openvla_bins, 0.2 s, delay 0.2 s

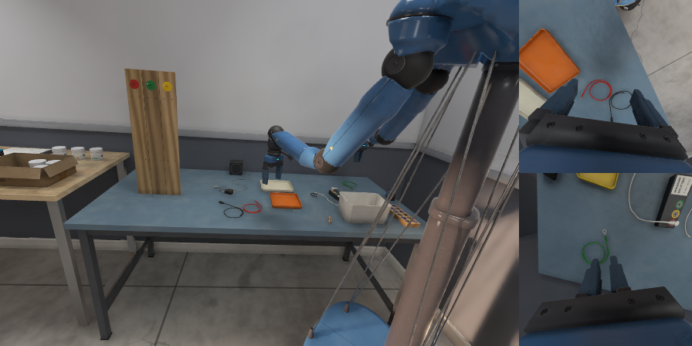R 662 -87 1623, -7 94 34, -85 13 -52, 19. L 61 29 1173, -7 94 34, -65 21 -73, 94. Base. Camera 1412, 7 -94 -34

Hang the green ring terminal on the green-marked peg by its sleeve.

127 145 134 128 128 128 53 127 145 134 128 128 128 255 128 128 128
